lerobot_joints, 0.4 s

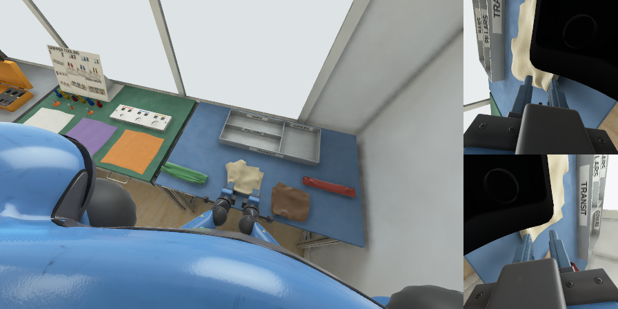R joints -56 -14 92 -52 -56 -12, 392 -9 48, 78 0 -62, 62 0 78, 28. L joints -37 -26 100 -47 -39 -25, 391 114 48, 78 0 -62, -62 0 -78, 28. Torso joints 808. Base. Camera 94 20 898, 49 15 -86, 29 -96 0
{"right_j1.pos": -56.5, "right_j2.pos": -14.4, "right_j3.pos": 92.0, "right_j4.pos": -51.7, "right_j5.pos": -56.3, "right_j6.pos": -11.7, "right_grip.pos": 30, "left_j1.pos": -36.6, "left_j2.pos": -26.0, "left_j3.pos": 100.2, "left_j4.pos": -47.3, "left_j5.pos": -39.4, "left_j6.pos": -25.0, "left_grip.pos": 29, "t1.pos": 807.5, "forward.pos": 0.0, "left.pos": 0.0, "turn_left.pos": 0.0}

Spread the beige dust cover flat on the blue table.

{"right_j1.pos": -53.7, "right_j2.pos": -17.3, "right_j3.pos": 100.3, "right_j4.pos": -42.5, "right_j5.pos": -59.3, "right_j6.pos": -21.6, "right_grip.pos": 37, "left_j1.pos": -34.7, "left_j2.pos": -27.4, "left_j3.pos": 107.2, "left_j4.pos": -35.7, "left_j5.pos": -45.1, "left_j6.pos": -37.0, "left_grip.pos": 38, "t1.pos": 807.5, "forward.pos": 0.0, "left.pos": 0.0, "turn_left.pos": 0.0}
